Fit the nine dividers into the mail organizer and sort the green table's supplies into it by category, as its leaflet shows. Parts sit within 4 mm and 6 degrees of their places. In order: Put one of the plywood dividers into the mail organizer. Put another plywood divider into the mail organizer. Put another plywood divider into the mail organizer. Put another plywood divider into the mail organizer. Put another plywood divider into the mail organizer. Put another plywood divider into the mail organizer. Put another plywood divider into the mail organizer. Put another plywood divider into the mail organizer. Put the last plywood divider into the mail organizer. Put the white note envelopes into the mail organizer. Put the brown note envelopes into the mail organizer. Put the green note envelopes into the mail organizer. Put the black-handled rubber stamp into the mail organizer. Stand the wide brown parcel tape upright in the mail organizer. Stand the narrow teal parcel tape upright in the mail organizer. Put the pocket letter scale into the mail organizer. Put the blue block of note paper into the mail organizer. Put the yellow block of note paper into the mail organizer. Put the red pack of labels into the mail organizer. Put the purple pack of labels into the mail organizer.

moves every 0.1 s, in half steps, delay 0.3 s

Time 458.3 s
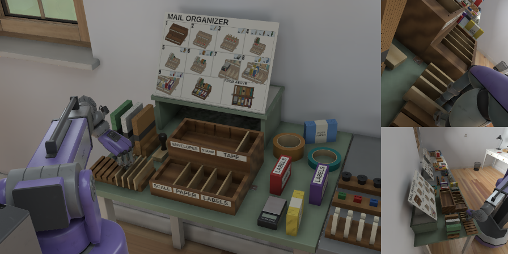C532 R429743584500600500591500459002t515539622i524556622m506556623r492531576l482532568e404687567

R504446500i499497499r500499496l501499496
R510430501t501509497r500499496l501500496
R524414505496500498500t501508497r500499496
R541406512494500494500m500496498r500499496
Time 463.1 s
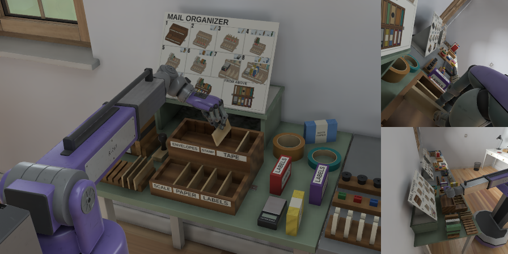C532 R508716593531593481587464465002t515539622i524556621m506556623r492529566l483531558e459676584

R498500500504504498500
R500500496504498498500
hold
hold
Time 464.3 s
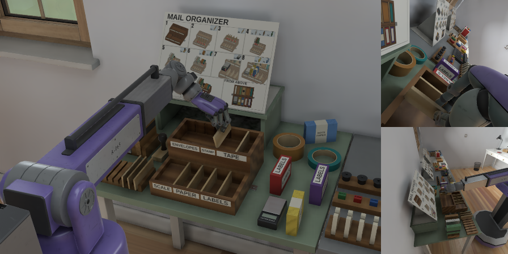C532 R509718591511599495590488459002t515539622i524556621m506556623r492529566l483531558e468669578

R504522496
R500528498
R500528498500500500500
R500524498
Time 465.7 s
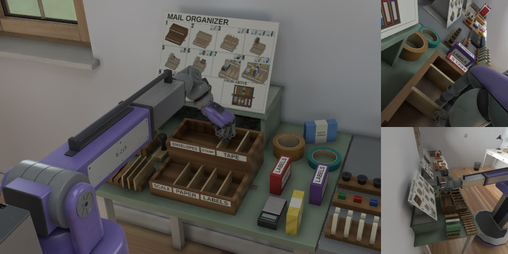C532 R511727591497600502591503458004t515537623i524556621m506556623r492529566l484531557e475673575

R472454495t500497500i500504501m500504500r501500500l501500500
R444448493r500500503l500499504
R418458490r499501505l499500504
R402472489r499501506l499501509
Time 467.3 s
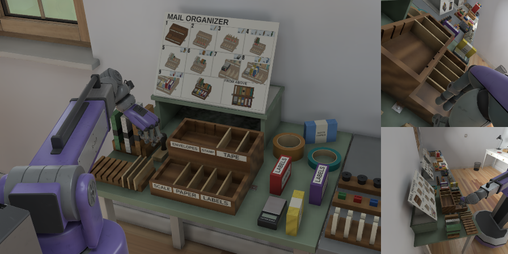C532 R447723583501600501591500459012t515534622i524561623m506561623r491531578l482533570e417672566

R476542495
R492528498
R500512498
hold
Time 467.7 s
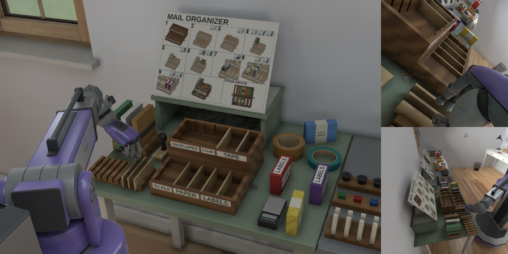C532 R434735582501600501591500458012t515534622i524561623m506561623r491531578l482532570e408681565

hold
R500508498
R498518500
R498522500
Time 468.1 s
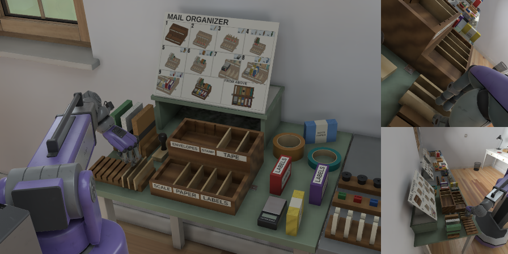C532 R434738581500600500591500458012t515534622i524561623m506561623r491531578l482532570e408683565

R500520498t500503500i500498500m500498500
R502514498t500506500i500495499m500495500
R504506498t500506500i500495499m500495500
Rt500506500i500495499m500495500
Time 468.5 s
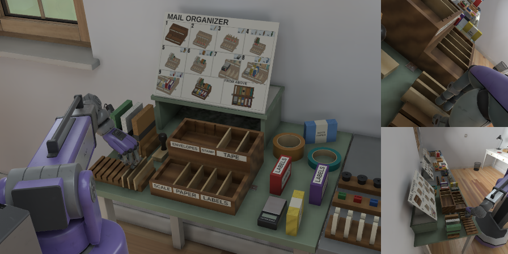C532 R433742582500600500591500458012t515534622i524561623m506561623r491531578l482532570e408686565

Rt500502499i500499500m500499500
Rt501507497i499498500m500498499r500500498
Rt501511495i499496499m499496498r500499496l501499497
Rt501512495i499495499m499495498
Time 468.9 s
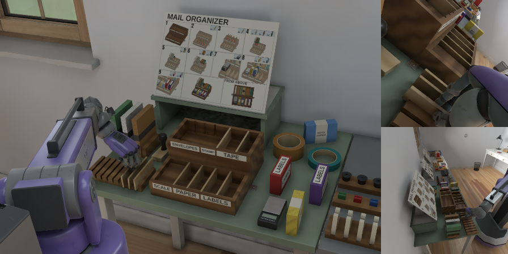C532 R434743581500600500591500458003t515538623i524556621m506556623r491531578l482532570e408687565

Rt501512495i499494498m499494497r500499496l502499496
R502496498r500499496l502500496
R502484498t501510496i499495499m500495498r500499496l502500496
R502468498i499496499r500499496l501499496
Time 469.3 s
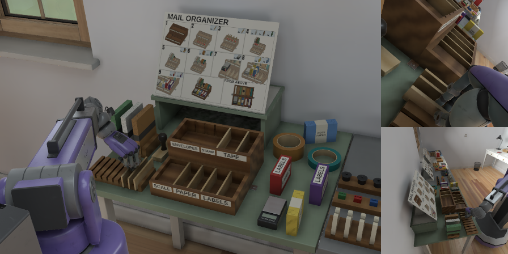C532 R434743582500600500591500458002t515539622i524556621m506556623r491530575l482531567e408687565

R504450498m500496498r500499496l500499496
R508436500t501509497r500499496
R522420507r500499496l500500498
R537412516498500498500r500500496l500501499
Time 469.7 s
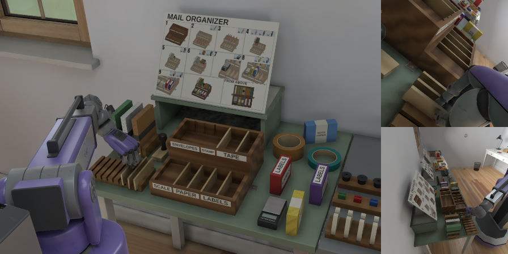C532 R434739581500600500591500458002t515539622i524556621m506556623r492529571l484531561e409682565

R555416523492500492500i499497499
R569428528489500485500
R580442532485498481500
R586452533483498479500r500501497
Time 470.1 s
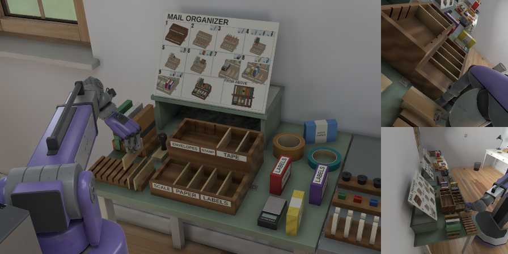C532 R439722584501600499591499458002t515539622i524555621m506556623r492528567l483531558e414668568

R592462531483500477500
R599470529485500477500
R599480525485498479500
R603484523485498479500
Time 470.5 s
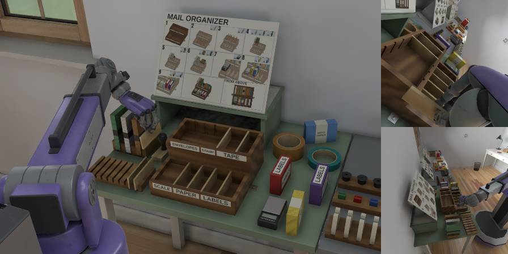C532 R457710590514598488590483460002t515539622i523555621m506556623r492529566l483531558e424664580

R605494520489498483500
R601502515495498490500
R586516511
R564528505
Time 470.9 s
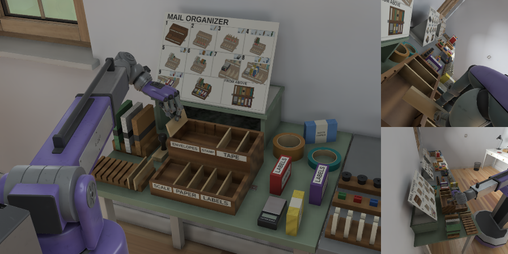C532 R478706596527594478587466463002t515539622i523555621m506556623r492529565l483531558e438667589

R538532500500500498500
R516528499
R506518498
R502508498
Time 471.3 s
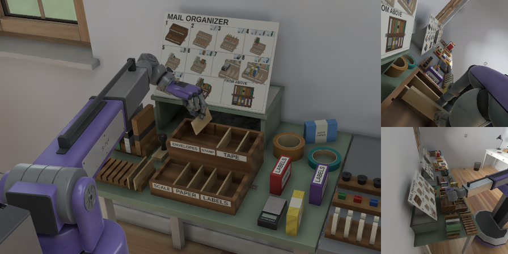C532 R494710598530592476586463464002t515539622i523555621m506556623r492529565l483531558e449672592

hold
hold
hold
R500498498
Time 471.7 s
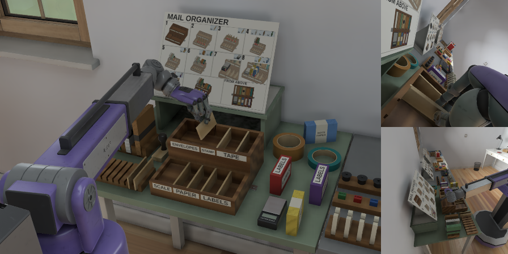C532 R496714598530592476586463464002t515539622i523555621m506556623r492529565l483531558e449675592

R500502498502500500500
R500504498
R500508498
R498506498502496500500
R496504498502492500500
R498502498500494500500
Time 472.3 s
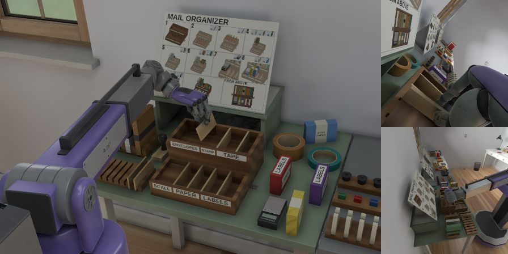C532 R495715598530592477586463464002t515539622i523555621m506556623r492529565l483531558e449676592

R502502498500500500500
hold
R502500498500502500500
hold
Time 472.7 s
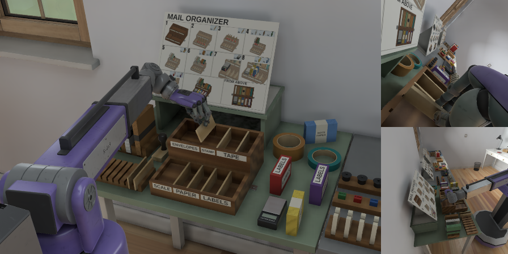C532 R495716598531593478587463467002t515539622i523556621m506556623r492529565l483531558e448676591

hold
hold
R502498498502500500500
R502500498504500500500
